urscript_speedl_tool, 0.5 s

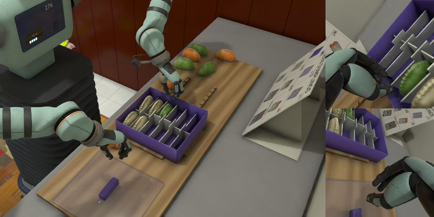R -123 715 576, 0 100 0, 94 0 33, 15, tips 13 26 105, 18 53 106, 3 53 105. L 35 736 860, 0 100 0, -81 0 59, 14, tips 13 -26 105, 18 -53 105, 4 -53 105. Base. Camera 842, 1 68 73, 100 -1 0

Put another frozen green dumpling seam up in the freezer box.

speedl(in_tool([0.001, 0.001, 0.000, 0.00, 0.00, 0.00]), a=5) # right
rq_move(209) # right
set_thumb([0.000, 0.000, 0.000]) # right
set_index([0.000, 0.000, 0.000]) # right
set_middle([0.000, 0.000, 0.000]) # right
speedl(in_tool([-0.242, 0.019, -0.002, -0.01, 0.00, 0.27]), a=5) # left
rq_move(211) # left
set_thumb([0.000, 0.000, 0.000]) # left
set_index([0.000, 0.000, 0.000]) # left
set_middle([0.000, 0.000, 0.000]) # left
set_base([0.000, 0.000, 0.000])
